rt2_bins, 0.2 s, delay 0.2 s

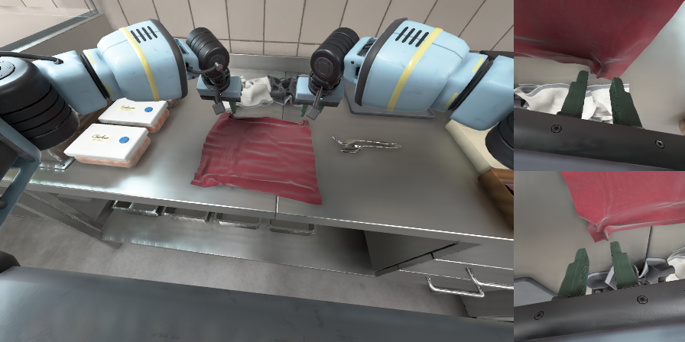R 698 -104 49, 41 0 -91, 2 100 1, 28. L 709 151 39, 40 -1 -92, 3 100 0, 28. Base. Head 6 53. Camera 198 7 393, 60 6 -79, 10 -100 0

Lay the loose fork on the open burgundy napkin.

0 124 127 130 124 131 143 190 125 128 133 128 130 128 190 128 128 128 128 128
